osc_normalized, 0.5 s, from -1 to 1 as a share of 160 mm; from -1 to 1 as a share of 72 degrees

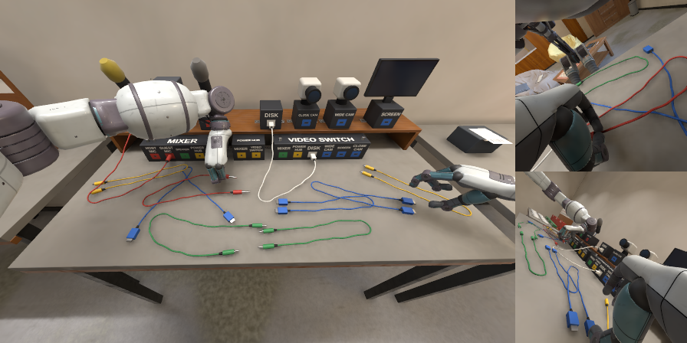R 566 -502 64, 30 40 -87, 52 69 50, 40, tips 22 17 145, 22 100 147, 9 54 93. L 670 135 27, 1 -1 -100, 100 8 1, 0, tips 24 -48 133, 27 -69 134, 9 -54 80. Base. Head 0 45. Camera 248 0 480, 71 0 -71, 0 -100 0

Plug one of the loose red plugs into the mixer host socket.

[0.000, 0.000, 0.000, 0.000, 0.000, 0.000, 0.33, 0.000, 0.000, 0.000, 0.000, 0.000, 0.000, 0.000, 0.000, 0.000, -0.275, 0.532, 0.232, -0.027, -0.006, 0.409, 1.00, 0.000, 0.000, 0.000, 0.000, 0.000, 0.000, 0.000, -0.013, -0.008, 0.000, 0.000, 0.000, 0.000, 0.000]
